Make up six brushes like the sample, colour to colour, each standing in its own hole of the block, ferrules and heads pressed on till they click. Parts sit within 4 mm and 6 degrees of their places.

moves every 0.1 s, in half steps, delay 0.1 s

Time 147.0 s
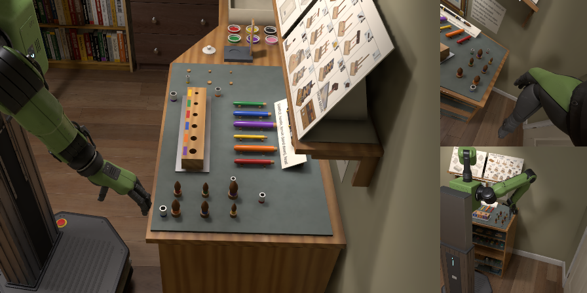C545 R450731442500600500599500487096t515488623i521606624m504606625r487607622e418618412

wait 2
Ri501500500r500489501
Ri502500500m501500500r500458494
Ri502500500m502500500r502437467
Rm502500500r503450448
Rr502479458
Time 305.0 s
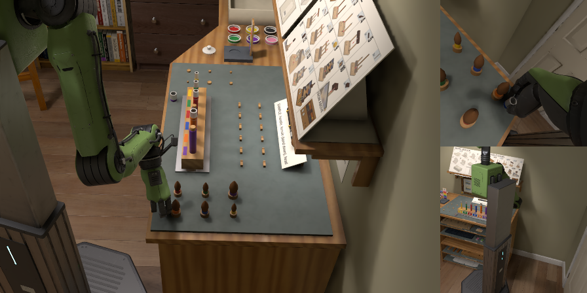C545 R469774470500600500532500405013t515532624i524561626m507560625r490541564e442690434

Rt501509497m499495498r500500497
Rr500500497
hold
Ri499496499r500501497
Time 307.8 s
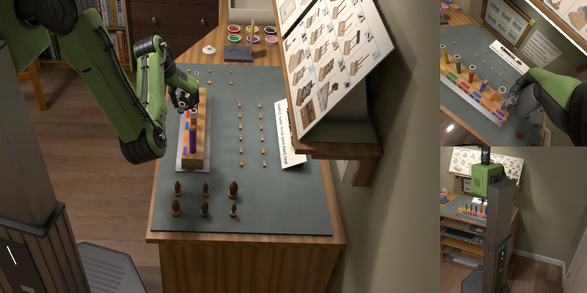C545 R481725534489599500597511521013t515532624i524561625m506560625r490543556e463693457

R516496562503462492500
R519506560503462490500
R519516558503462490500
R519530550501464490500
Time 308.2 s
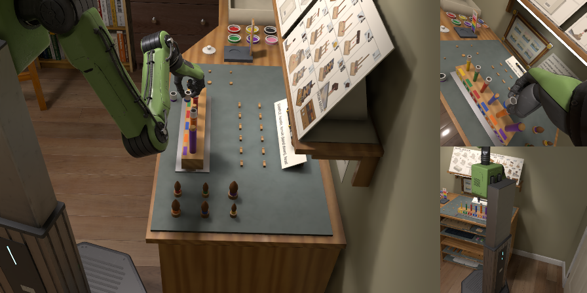C545 R485726547496600498588504547013t515532624i524561625m506560625r490543556e463695463

R520540542501466490500t501511497m500494497
R515538530503474492500t501512496i499495498
R507532515502484496500t501513496i499494498m500493497
R502522504502492498500t501510497i499495499m500494498
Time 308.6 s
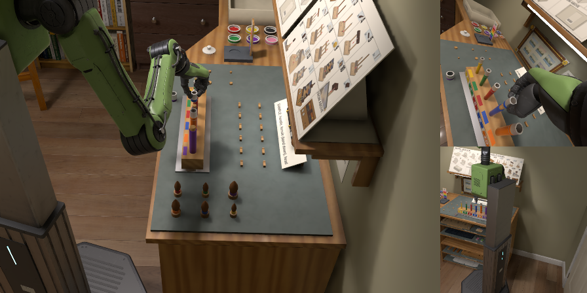C545 R488734554502600499578499563012t515533624i524561625m506559625r490543556e461696465

R500512500t501508498i499496499m500495498
hold
R500502500500500500500
hold
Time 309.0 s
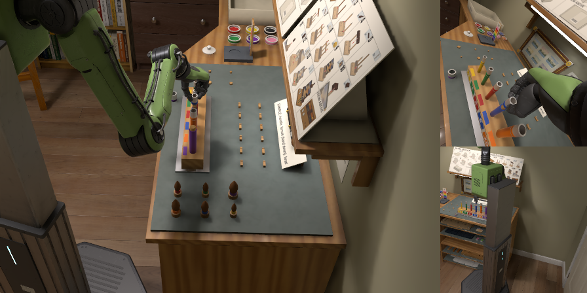C545 R488735554502600500577499564013t515532624i524561625m507560625r490543556e461696464

hold
R498500500498496498500
R498502500498494498500
R498504500498494498500
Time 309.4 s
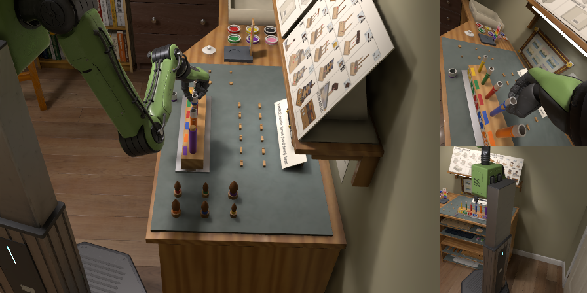C545 R488736554503600499575499566013t515532624i524561625m507560625r490543556e460697464

R500506500498494498500
R500508500
R500510500500496500500
R500510500
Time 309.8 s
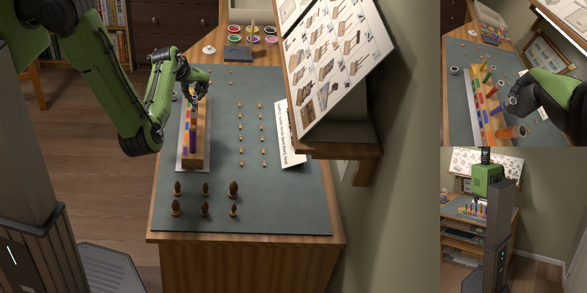C545 R488737554504600498573498569013t515532624i524561625m507560625r490543556e460697464

R500510500500498500500
hold
hold
hold
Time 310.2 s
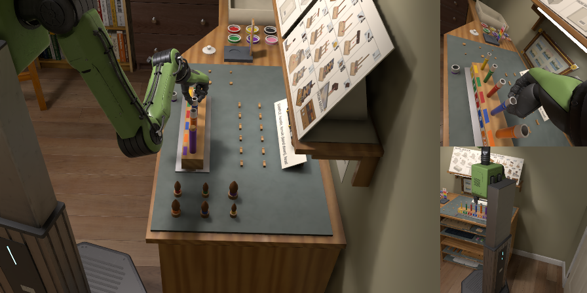C545 R488739554504600498572498569013t515532624i524561625m507560625r490543556e460697464

R500502500t501515496i499494498m499492497
R500506500t502521493i498491497m499489495
R498514500498500502500t502522492
R498520500i498490497m499488495
R498520500498498502500
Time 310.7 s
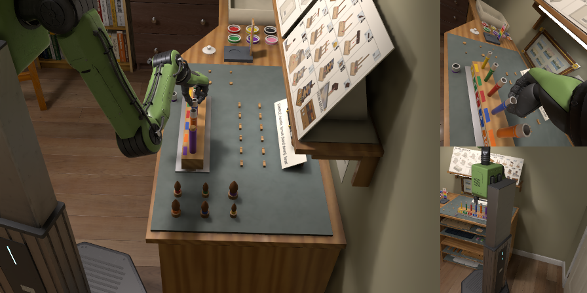C545 R488740554503600498572499569011t516534624i523561625m506559625r490543556e459697464

R500520496t502524491i498488496m499487494
R502520496t503527489i498487495m500486493
Rt503529487i498485494m500485492
R502510496t503530487m499486494
